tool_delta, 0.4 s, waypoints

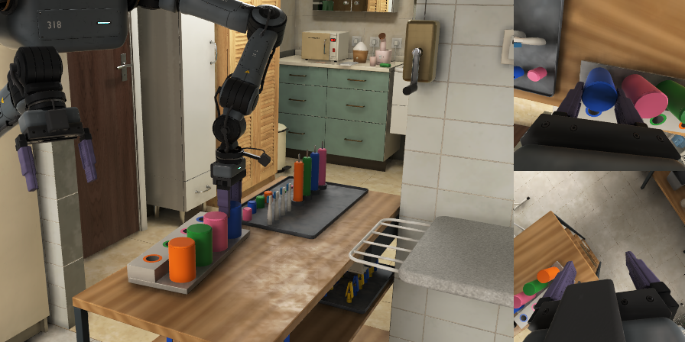R -338 325 1016, 25 89 -38, -80 -3 -60, 94. L -63 531 1432, 0 100 0, -37 0 -93, 57. Camera 619, 0 29 96, 100 -1 0

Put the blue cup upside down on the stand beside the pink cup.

R500500500 L500500499500500500515
